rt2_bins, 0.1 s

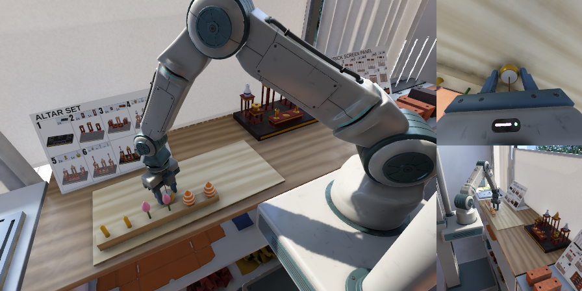R 418 401 36, 0 0 -100, 51 -86 0, 49. Base. Camera -99 413 587, 74 -30 -60, -41 -91 -6

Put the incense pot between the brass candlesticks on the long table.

0 128 128 128 128 128 128 150 128 128 128
